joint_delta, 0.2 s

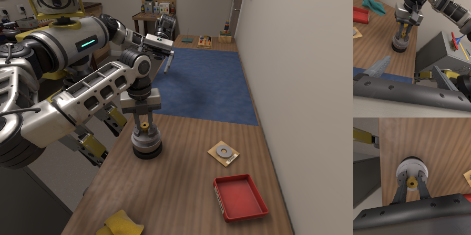R joints 79 48 -71 114 -92 103 -54, 400 -188 120, 0 0 -100, 88 47 0, 27. L joints 49 37 -30 124 -79 82 -9, 344 36 220, -7 -82 -56, -98 -5 20, 110. Torso joints 342. Base. Camera 602 -554 502, -19 73 -65, 97 26 1

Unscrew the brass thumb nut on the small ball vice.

R514503484501503491216473 L501500500499501501501500 T499 B500500500
